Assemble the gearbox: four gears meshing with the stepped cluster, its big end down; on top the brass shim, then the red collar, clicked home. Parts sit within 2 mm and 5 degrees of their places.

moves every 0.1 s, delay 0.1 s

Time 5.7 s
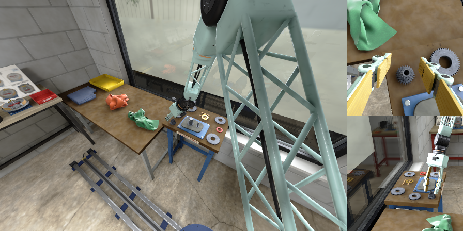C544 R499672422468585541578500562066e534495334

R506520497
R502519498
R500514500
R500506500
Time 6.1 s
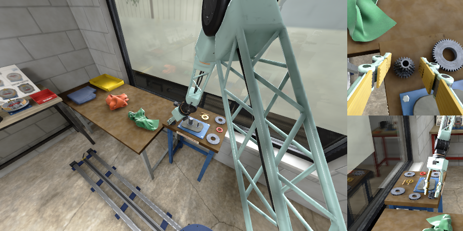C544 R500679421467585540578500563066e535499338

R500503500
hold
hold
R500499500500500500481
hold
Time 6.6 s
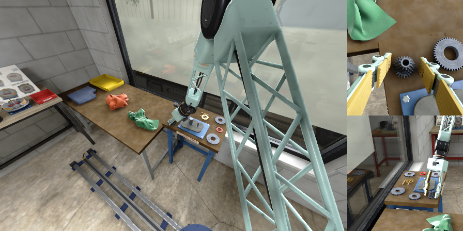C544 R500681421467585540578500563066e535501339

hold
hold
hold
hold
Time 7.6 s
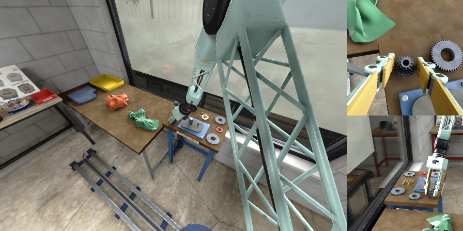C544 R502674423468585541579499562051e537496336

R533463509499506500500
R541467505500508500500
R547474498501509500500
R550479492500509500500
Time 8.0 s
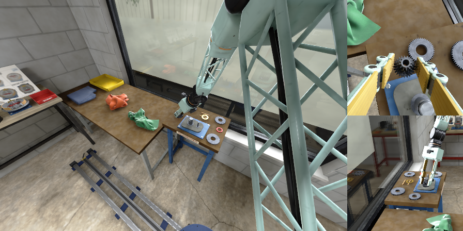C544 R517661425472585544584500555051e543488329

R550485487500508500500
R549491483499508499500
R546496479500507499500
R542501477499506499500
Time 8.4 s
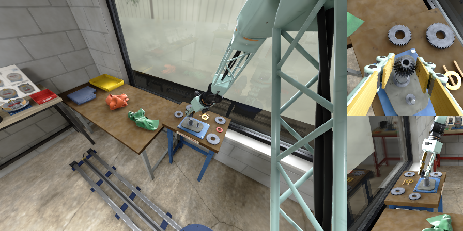C544 R538655419476585547590500544051e555481322

R533505478
R522508478499502499500
R512509482
R504508487
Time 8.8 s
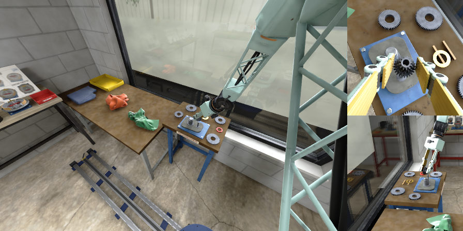C544 R552658409479585549592500540051e564479319

R500506492
R499503496
hold
hold
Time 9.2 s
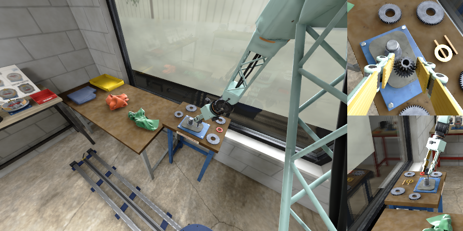C544 R552660407480585548592500539051e564479320

hold
R499501499
R499504499
R500508500
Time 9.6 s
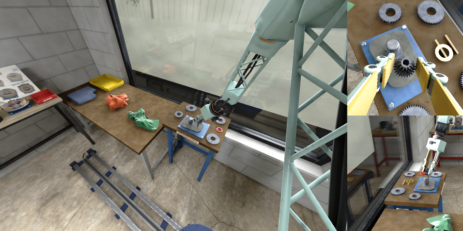C544 R551661407480585548592500540051e564480321

R501511500
R500512500
R500513500
R500512500
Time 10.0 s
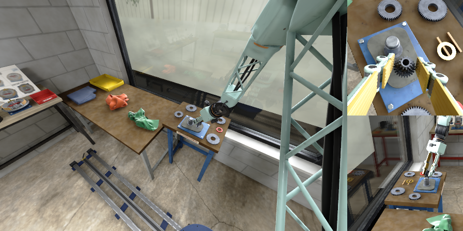C544 R552666407480586548592500540051e564484325

R500512499
R500513499
R500512500
R500510500
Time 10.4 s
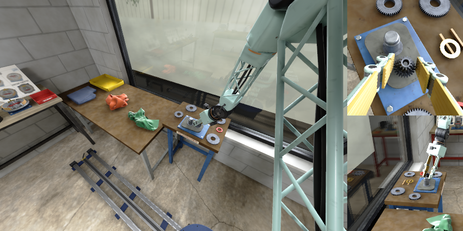C544 R552672407479585548592500540051e565488329

R500508499
R500505500
R500502500
hold
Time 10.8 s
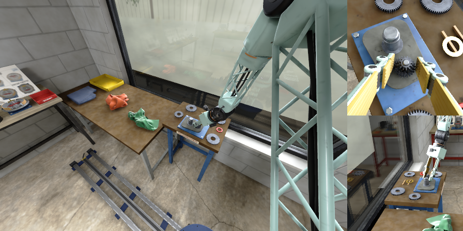C544 R552674407479585548592500539051e565490331

hold
R500501500500500500510
hold
hold
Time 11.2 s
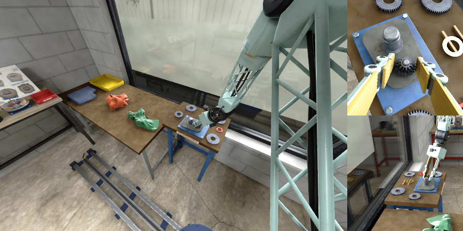C544 R552675407479585548592500540056e565490331

R499500500
R500498500
R500492500
R500484500500500500505
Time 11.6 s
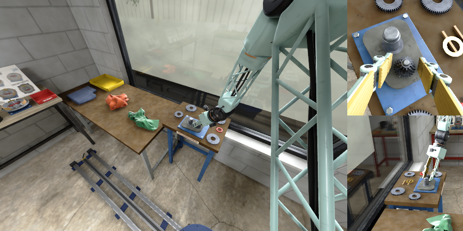C544 R551673407480585548592500540061e565489330

R500471501500499500500
R498462505500498500516
R488464516500498500500
R477474527500497500522
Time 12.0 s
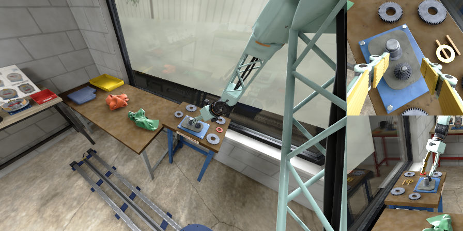C544 R551660409479585548591500541081e564482323

R469488535500496500500
R467496537501497501511
R465505538501497501500
R466510537501497501500
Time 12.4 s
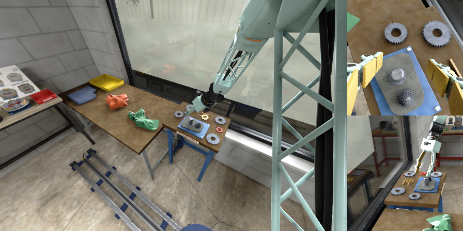C544 R535657425476586546589500546102e555484325

R466513537502497501500
R467516536502497501500
R469519534502498501500
R471519531502498501500
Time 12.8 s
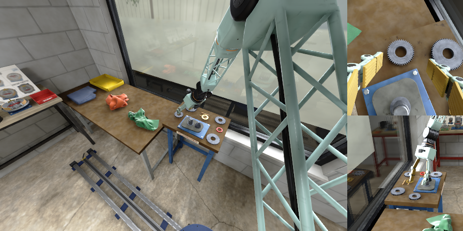C544 R523663439474586545587500550102e549492333

R478518524
R485516517
R492510510
R497505505
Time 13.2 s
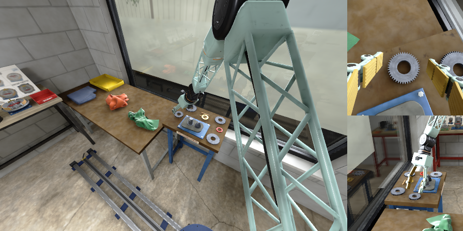C544 R514671448473585545586500551102e542503342

R500502502
hold
hold
hold
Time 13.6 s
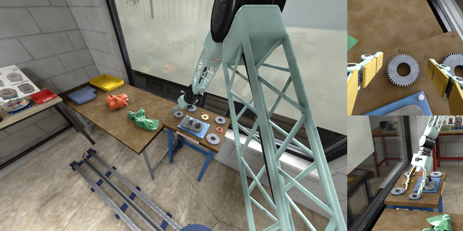C544 R514672448473585546586500551102e542503342

R500506500500498500500
R500513499500496500500
R500519500500496500500
R500518500500496500500
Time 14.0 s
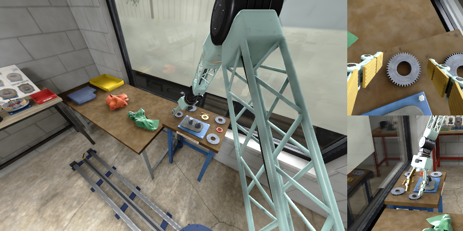C544 R514677448471585545584500554102e543507345

R500513500
R501507500
R500502500
hold
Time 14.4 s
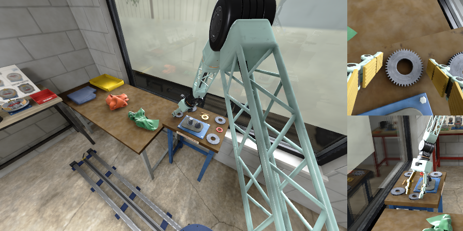C544 R514681448470585544583500556102e543510347

hold
R500500500500500500473
hold
hold
hold
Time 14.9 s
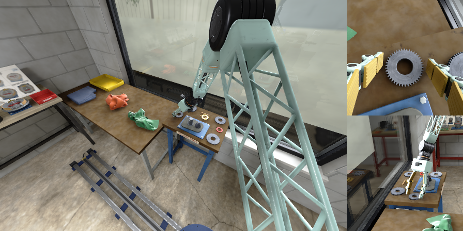C544 R514681448470585544583500556094e543510347

hold
hold
hold
hold
R500493500
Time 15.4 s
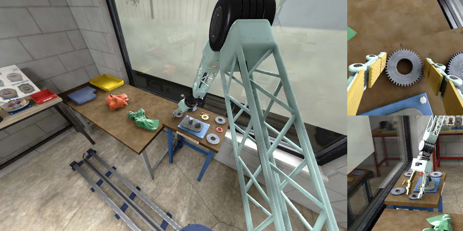C544 R514681448470585544583500556087e543510347

R501484498
R507473490500502500500
R514466480500503500500
R520463473500504500500
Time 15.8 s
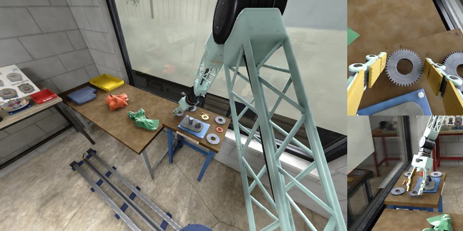C544 R516673445471584545584499554087e544505343

R523466468499505500500
R524471466499505500500
R524475464499505500500
R524481464498504500500
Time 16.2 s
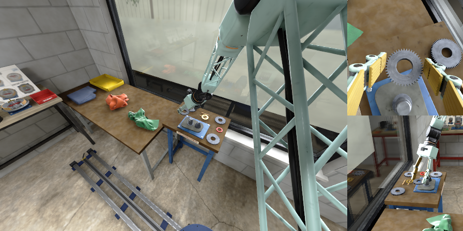C544 R526658432475584548588499548087e549489330

R523487465498503500500
R521498470499502500500
R516507476499501500500
R510512486
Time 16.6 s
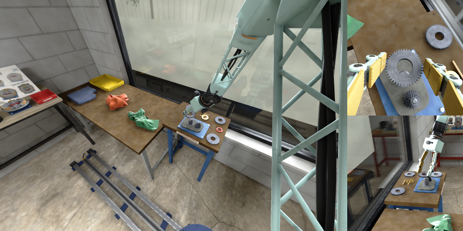C544 R537655418477584549590500543087e555479321

R504512492
R501509497
hold
hold
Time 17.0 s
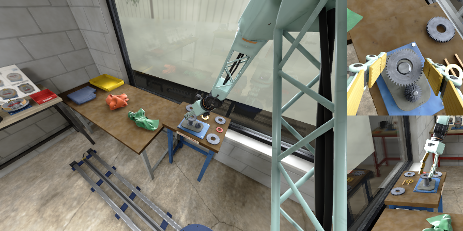C544 R538658416477585548590500543087e556481322

R500500500
hold
hold
R500500500500501500500
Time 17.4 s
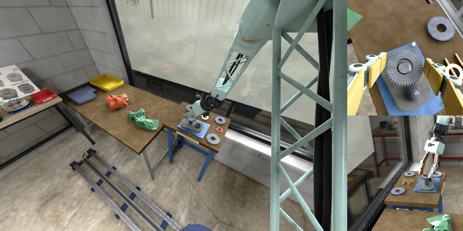C544 R538659416477585548590500543087e556481323

R500503500
R500507500
R500510500
R500511500
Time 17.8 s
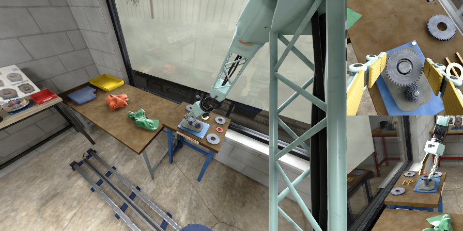C544 R538661416477585548590500543087e555483324

R500511500
R500511499
R500512500
R500512500
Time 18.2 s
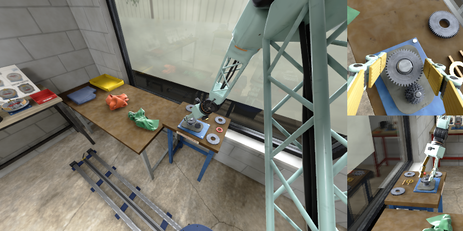C544 R538666416477584548590500543087e556486328

R500511500
R500511500
R500511500
R500509500
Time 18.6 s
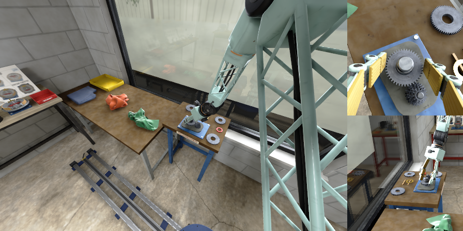C544 R538672416477585548590500543087e556491332

R500507500
R500505500
hold
R500500499
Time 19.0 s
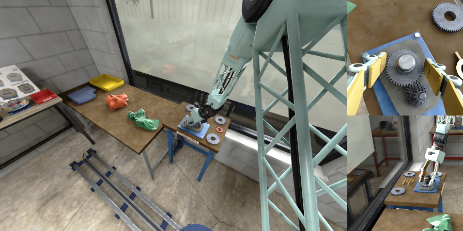C544 R538675416477585548590500543087e556493334

hold
hold
R500499500
hold
hold
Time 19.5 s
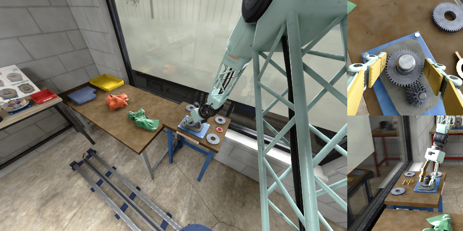C544 R538675416477585548590500543087e556492334

hold
R500500500500500500510
hold
hold
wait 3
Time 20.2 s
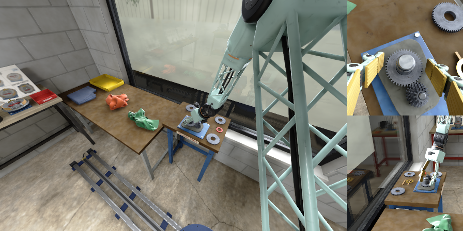C544 R538675416477585548590500543097e556493334

R500497500
R500491500
R502481500500501500500
R508469501500502500500
R517462503500504500505
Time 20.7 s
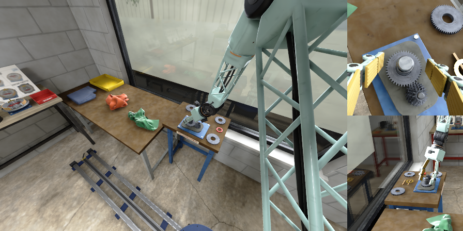C544 R538669416478585549591500542097e556487328

R530465505499505500500
R540475507499506500509
R547485509500507500500
R549493510500507500504
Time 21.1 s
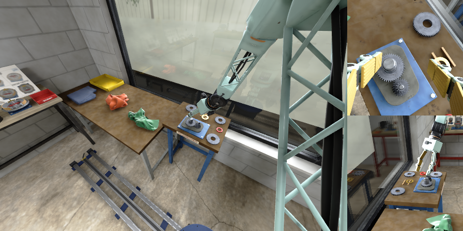C544 R552655419482585550594500534106e564480321

R550499510500507500500
R550504510500508499500
R550508510500508499500
R549511510500508499500
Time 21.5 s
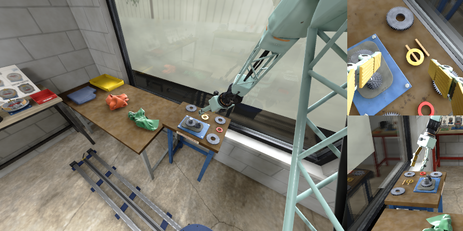C544 R574656422486585551597501524110e576482322

R549513510500507499500
R546516510500506499500
R544520510500505498500
R537522508
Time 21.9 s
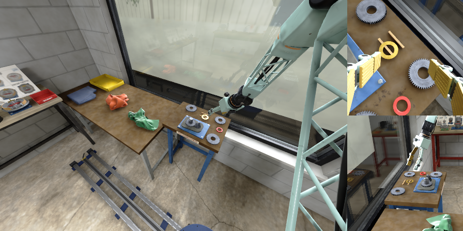C544 R595663426491586551599502515110e587490326

R526520506
R516516505501501499500
R506510503
R502505501
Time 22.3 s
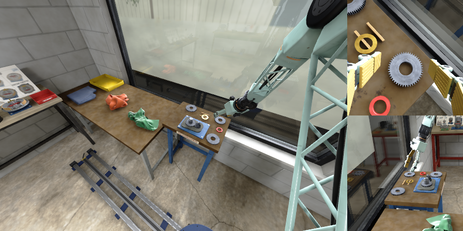C544 R605671428492586551599501514110e593496330

hold
hold
hold
R500504500500501500500
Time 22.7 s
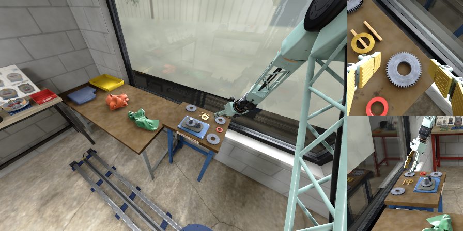C544 R605672428493585552599500514110e593496331

R500509501
R500513502500502500500
R501514502
R501513501
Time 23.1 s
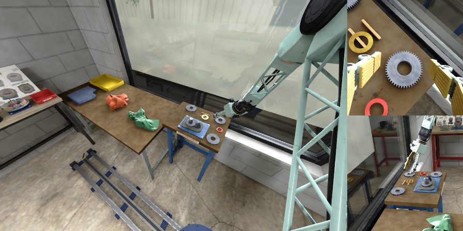C544 R605676429494585551599500511110e593500334

R501512500501501499500
R500508500
R499504500500500500500
R500502500
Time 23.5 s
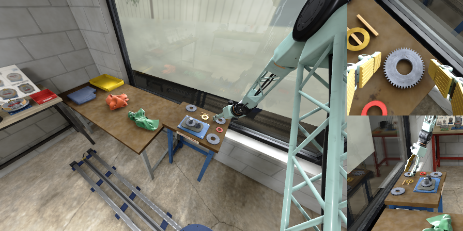C544 R606680429495585552599500511110e594502336

hold
hold
R500500500500500500473
hold
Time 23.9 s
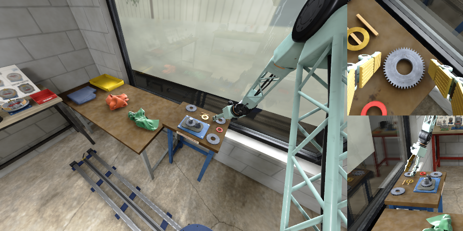C544 R606681429494585552599500511110e594503336

hold
hold
hold
hold
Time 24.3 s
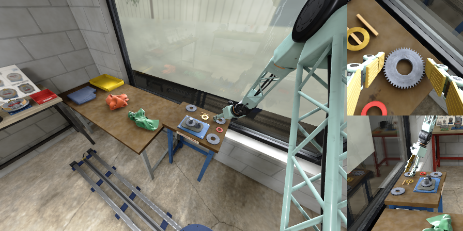C544 R605681429494585552599500511095e594503336

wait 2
R500492500
R497484499
R484476497500498500500
R469472495500496500500
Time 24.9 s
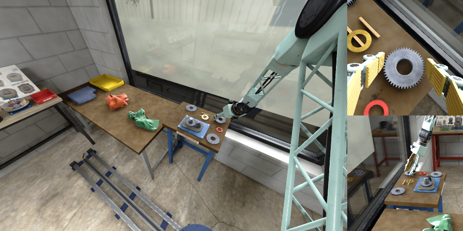C544 R603675428493585552599500512095e591498333

R459473492500494499500
R454476491499493500500
R452480492500491501500
R451483490500490501500
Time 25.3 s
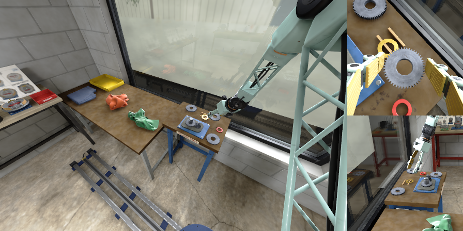C544 R586666426491585551598499520095e582491328

R452483490500490501500
R451485490499490501500
R450486491500491502500
R450487491500492502500
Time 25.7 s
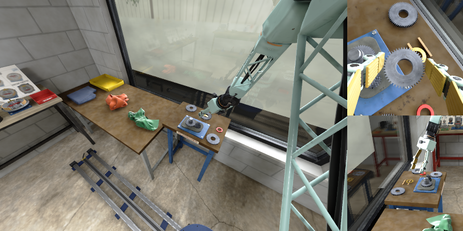C544 R563658421483585549594499535095e569483323

R452490491500493501500
R455494491500494501500
R462499493500496501500
R470502494
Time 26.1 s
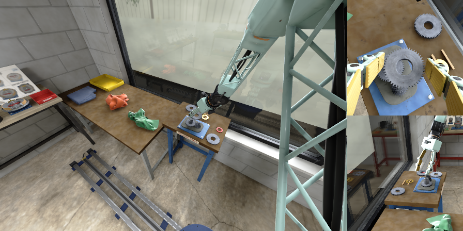C544 R544656418480585548591499542095e558480321

R480506496
R488508497
R495506499
R499503499
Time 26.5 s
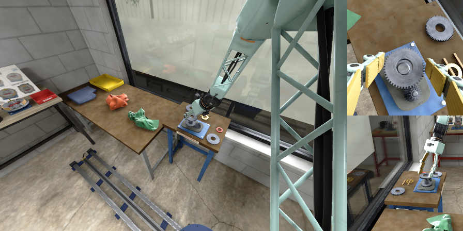C544 R537658416479585548591499542095e555481322

hold
hold
hold
R500501500
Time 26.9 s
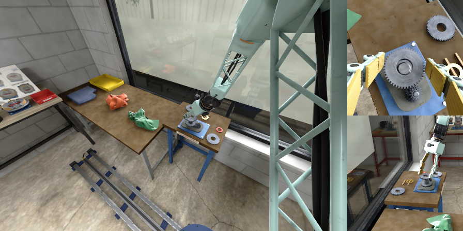C544 R537659416478585547591500542095e555482323

R500503499
R501506499
R501509500
R500511500
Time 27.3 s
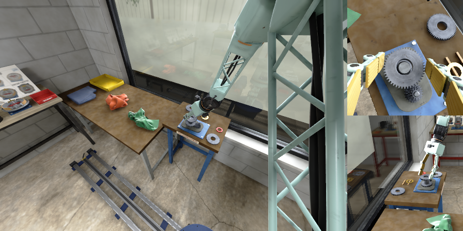C544 R537662416478585547591500542095e555484325

R500511500
R500510499
R500511500
R500511500
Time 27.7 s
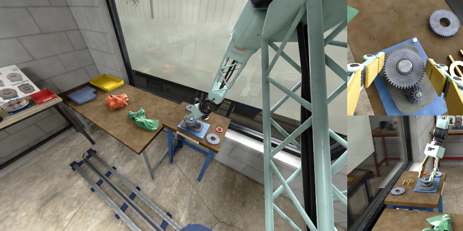C544 R537667416478585547591500542095e555486328

R500510500
R500509500
R500507500
R500505500
